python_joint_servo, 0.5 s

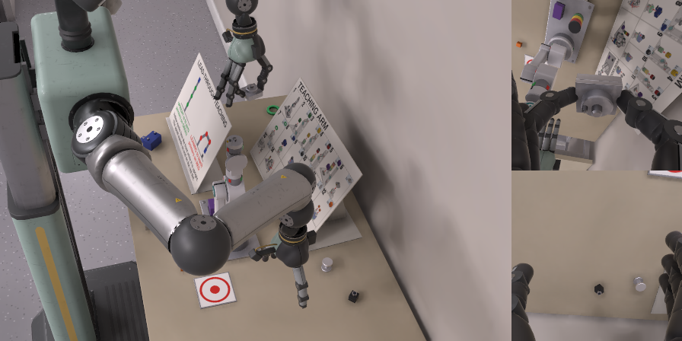R joints 120 73 -130 118 -76 2 33, 418 -407 200, 0 1 -100, -15 99 1, 126, tips 0 -74 144, 23 72 147, 0 72 146, -23 72 147. L joints 128 28 -105 117 -64 28 20, 452 36 399, 6 -20 -98, 96 27 0, 35, tips 0 28 144, 23 -85 143, 0 -25 146, -23 -77 146. Torso joints 701. Base. Camera 63 -1231 1432, 22 67 -71, 96 -28 3
right.servo_j([2.086, 1.282, -2.266, 2.056, -1.323, 0.033, 0.580])
right.gripper.move(0.126)
right.move_thumb(0.000, -0.074, 0.144)
right.move_index(0.023, 0.072, 0.147)
right.move_middle(0.000, 0.072, 0.146)
right.move_ring(-0.023, 0.072, 0.147)
left.servo_j([2.242, 0.488, -1.839, 2.047, -1.120, 0.481, 0.357])
left.gripper.move(0.035)
left.move_thumb(0.000, 0.028, 0.144)
left.move_index(0.023, -0.085, 0.143)
left.move_middle(0.000, -0.025, 0.146)
left.move_ring(-0.023, -0.077, 0.146)
torso.move(0.701)
base.move(0.000, 0.000, 0.000)

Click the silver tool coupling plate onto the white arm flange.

right.servo_j([2.084, 1.281, -2.267, 2.056, -1.320, 0.032, 0.580])
right.move_thumb(0.000, -0.074, 0.145)
left.servo_j([2.312, 0.189, -1.674, 1.907, -1.084, 0.630, 0.378])
left.gripper.move(0.020)
left.move_thumb(0.000, 0.009, 0.138)
left.move_index(0.023, -0.086, 0.142)
left.move_middle(0.000, 0.005, 0.134)
torso.move(0.702)
